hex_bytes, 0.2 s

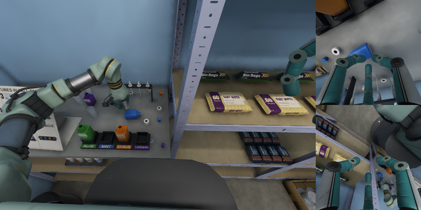R 227 128 117, 0 100 0, -100 0 -5, 45, tips 0 -31 147, 26 15 146, -26 15 146. L -178 508 422, 3 100 1, -99 3 -10, 17, tips 0 18 145, 13 -8 144, -14 -8 144. Base. Camera 1443, 0 76 65, 100 0 0

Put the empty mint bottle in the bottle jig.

8028057FF800800800AEC80080080080080080080080080081F7587A95727DE84090E8008797FA8607D28007A67D2800800800800
